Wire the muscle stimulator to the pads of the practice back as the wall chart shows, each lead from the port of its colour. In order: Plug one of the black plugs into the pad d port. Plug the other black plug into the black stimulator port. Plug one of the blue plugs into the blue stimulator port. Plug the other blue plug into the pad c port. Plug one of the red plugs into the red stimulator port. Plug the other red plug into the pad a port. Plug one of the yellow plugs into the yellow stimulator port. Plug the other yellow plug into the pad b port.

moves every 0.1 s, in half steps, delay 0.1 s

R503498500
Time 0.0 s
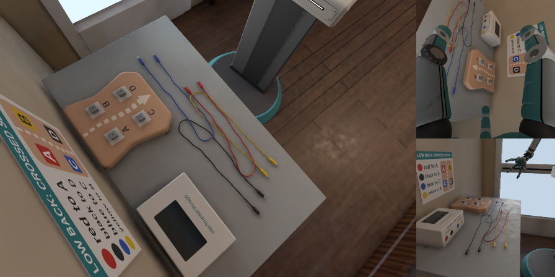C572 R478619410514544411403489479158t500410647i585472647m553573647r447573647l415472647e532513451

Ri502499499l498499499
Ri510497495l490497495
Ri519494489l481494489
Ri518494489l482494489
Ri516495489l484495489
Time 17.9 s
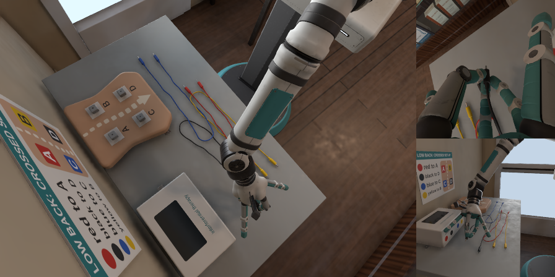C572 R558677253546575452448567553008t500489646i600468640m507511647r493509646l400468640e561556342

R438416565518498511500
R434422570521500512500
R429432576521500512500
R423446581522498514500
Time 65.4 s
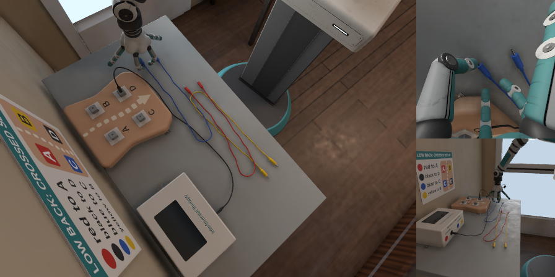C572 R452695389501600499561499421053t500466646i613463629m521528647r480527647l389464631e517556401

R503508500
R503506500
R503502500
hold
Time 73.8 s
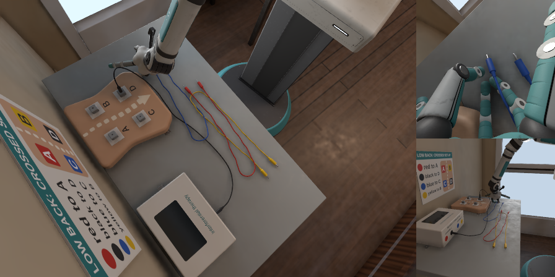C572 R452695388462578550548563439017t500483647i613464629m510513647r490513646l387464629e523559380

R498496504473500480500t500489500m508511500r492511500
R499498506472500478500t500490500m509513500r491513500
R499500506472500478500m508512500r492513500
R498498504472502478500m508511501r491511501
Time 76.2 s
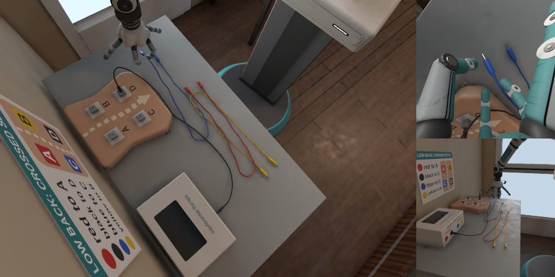C572 R452684389499600502561502421053t500466647i613464629m520528647r479528647l387463629e521547401

R505532504t500490500m505508500r495508500
R505532504t500489500m506509500r494509500
R506528505t500489500m507510500r493510500
R508522504t500491500m506508500r494508500
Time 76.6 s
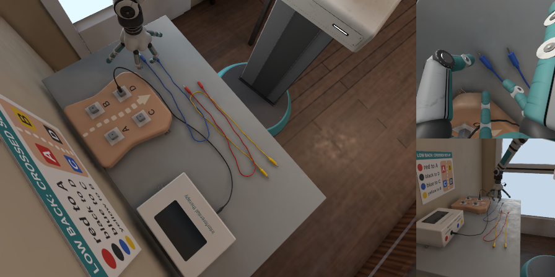C572 R452691389499600502561502421070t500456647i613464629m525535647r475535647l387463629e519551401

R510512503
R511506502
R513502501
R514500499
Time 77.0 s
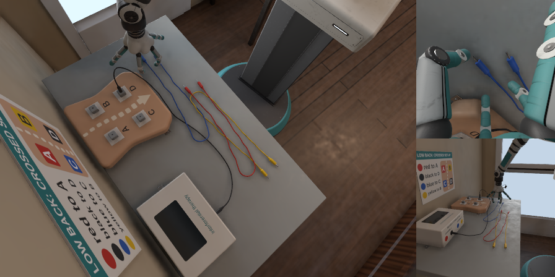C572 R454695390499600502561502421088t500447647i613464629m530542647r470542647l387463629e518553401

R512498499
R509496499
hold
R506498498
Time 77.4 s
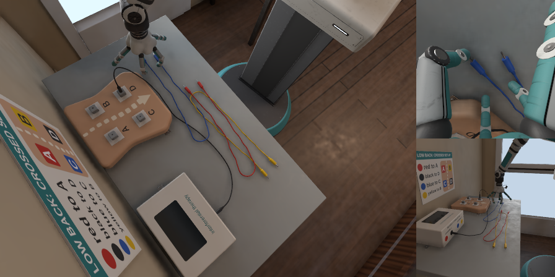C572 R456695390499600502561502421089t500447647i613464629m531542647r469542647l387463629e519552401

hold
hold
hold
R498498504t500504500m498497500r502497500
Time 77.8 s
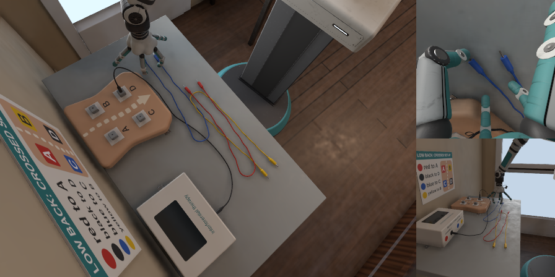C572 R457695389499600502561502421089t500447647i613464629m531542647r469542647l387463629e519552401

R496498505499498498500t500507500m496494500r504494500
R495498506t500510500m494491500r506492500
R495498506t500511500m493490500r507491500
R495498506498500501500t500512500m493490500r507490500
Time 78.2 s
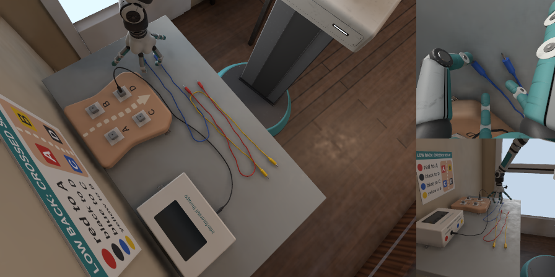C572 R455695390500600501562501421074t500455647i613464629m526536647r473537647l387463629e518552401

R495498506497498500500t500505498i499500501m497496498r502497499l501500501
R495498506t500515494i496501504m491489495r508489496l504501504
R497498507t500502500i500499500m498498500r501499500l500500501
R497498507t500503500i499500500m498498500r502497500
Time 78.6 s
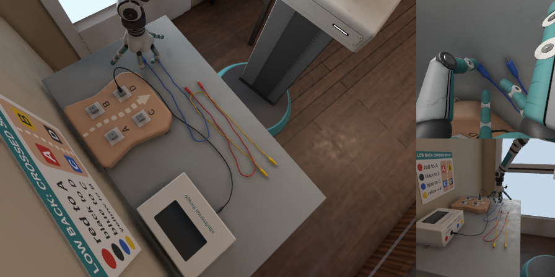C572 R454695391500600500562500422049t500469644i612464630m519526645r480527645l388464630e518553402

R495498506497498500500t500511496i499501501m494491496r507491496l502500501
Rt500499500i501500499m500500501r500500501l499500499
R501500502500500500500t500495502m502503501
Rm505506503
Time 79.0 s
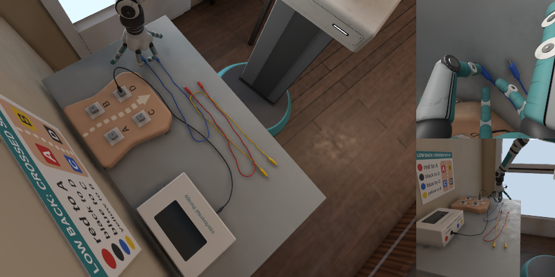C572 R453695392501600499563499422040t500473643i611464630m516523644r483523645l391465633e517554404

R503502500r498503501
R503504500l497499497
R503504500
R502504499
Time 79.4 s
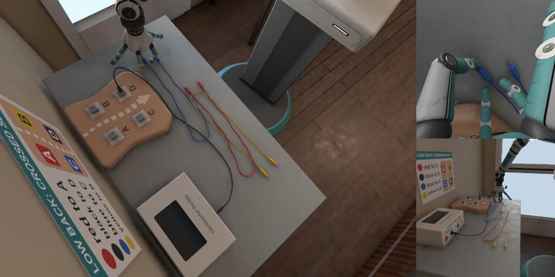C572 R453696392501600499563499422052t500466646i612464630m520527646r480527646l389464631e517555403

hold
R503502500
hold
hold
